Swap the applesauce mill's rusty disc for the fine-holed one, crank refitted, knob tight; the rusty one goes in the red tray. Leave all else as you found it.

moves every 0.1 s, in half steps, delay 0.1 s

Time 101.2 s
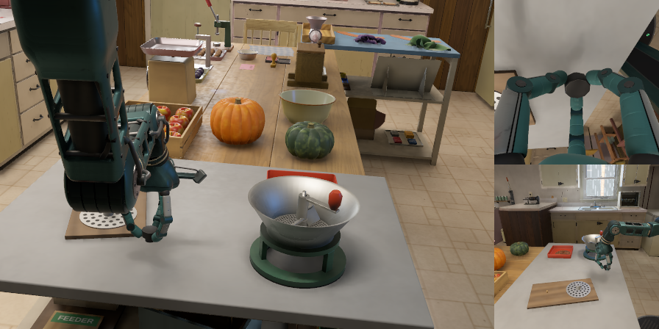C523 R458636481494598483468482407028t500477652i520511652m481511652e456576409

R601420512499520498500
R605428512499522498500
R608434513499524498500
R612440516500524500500
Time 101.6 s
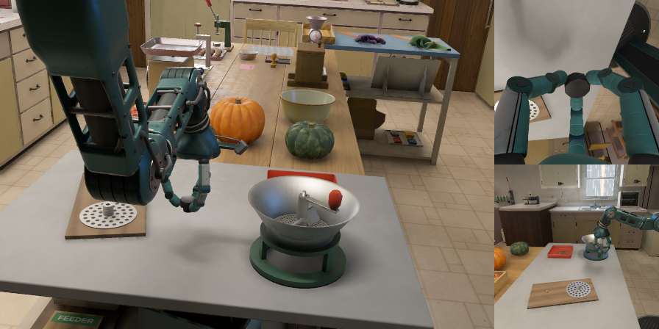C523 R481618484491598484454482413028t500477652i520511652m481511652e465572416

R614444516500524500500
R618448514498522501500
R620454513497522499500
R621464515499520498500
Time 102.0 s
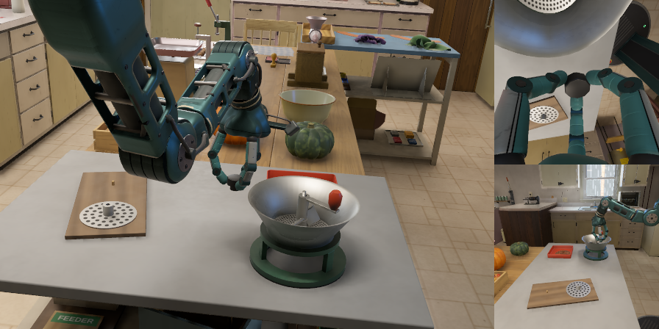C523 R502608486488598485441481421028t500477652i519511652m481511652e474567422

R621474515499518498500
R608494513500514500500
R591512511502512499500
R557528507
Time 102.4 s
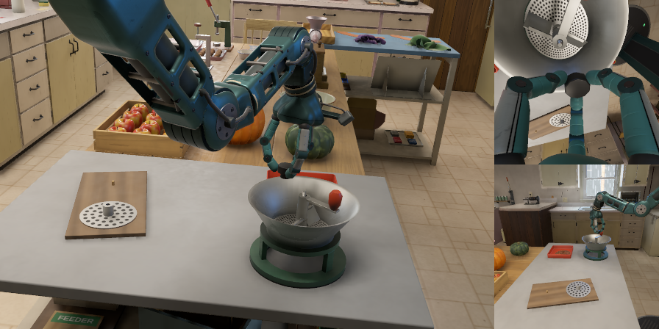C523 R526603489486598486432480430028t500477652i519511652m481511652e488557430

R525532504
R503522501
R498508501
hold
